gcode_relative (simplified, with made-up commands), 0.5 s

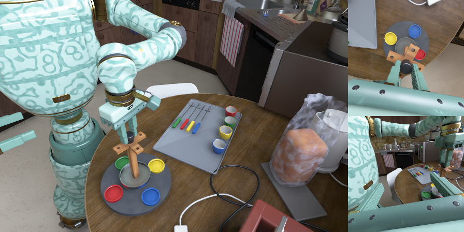R 375 -107 262, -22 97 -7, 97 22 11, 110. L 516 125 227, 1 1 -100, 42 -91 0, 26. Base. Camera 938 8 648, -65 41 -64, 52 85 1

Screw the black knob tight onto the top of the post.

T2 G91 G1 X0.8 Y0.6 Z0.7 A0.4 B0.3 C-57.5 S0.0
